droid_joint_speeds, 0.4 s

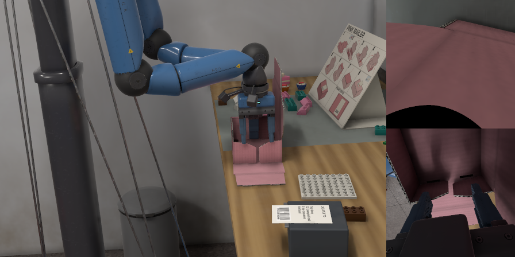R joints -15 -1 99 0 -98 -73, 420 -123 77, 1 0 -100, 100 -4 1, 64. L joints -28 7 80 -12 -92 24, 433 77 27, 2 22 -98, -7 -97 -22, 44. Torso joints 788. Base. Camera 244 -1560 611, 0 95 -33, 100 -2 -6

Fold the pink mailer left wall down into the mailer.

[-0.01, 0.00, 0.00, 0.00, 0.00, 0.01, 0.31, 0.04, -0.03, 0.06, 0.00, -0.02, -0.05, 0.63, 0.000, 0.000, 0.000, 0.000]
